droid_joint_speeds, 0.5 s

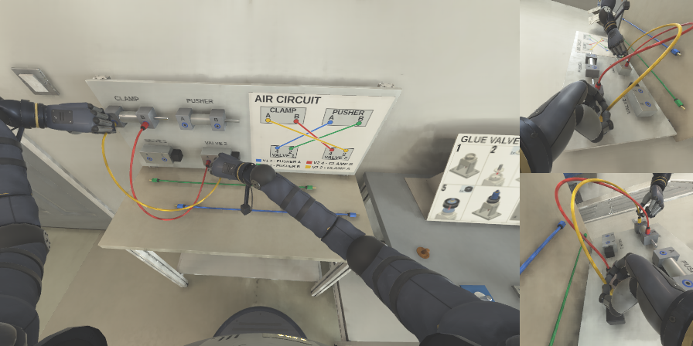R joints 36 5 -54 81 35 -31 -45, 591 145 102, 65 23 -72, 4 94 34, 0, tips 18 37 106, 19 52 108, 6 43 72, -10 41 64, -21 39 58. L joints 42 43 11 66 83 -98 -111, 604 458 263, 64 -13 -76, 4 99 -14, 0, tips 18 -37 106, 19 -53 108, 6 -43 73, -10 -40 65, -21 -39 59. Torso joints 794. Base. Camera 127 2 651, 64 1 -77, 2 -100 0

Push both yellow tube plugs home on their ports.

[0.06, -0.01, -0.02, -0.09, 0.09, 0.05, -0.05, 1.00, 0.000, 0.002, -0.003, 0.000, -0.002, -0.003, 0.000, 0.000, -0.011, 0.000, 0.000, -0.008, 0.001, 0.001, -0.008, 0.09, -0.02, -0.06, -0.11, -0.04, 0.02, -0.05, 1.00, 0.001, -0.012, -0.010, 0.002, 0.010, -0.011, 0.000, 0.000, -0.008, 0.000, 0.000, -0.008, 0.002, -0.002, -0.006, 0.000, 0.000, 0.000, 0.000]
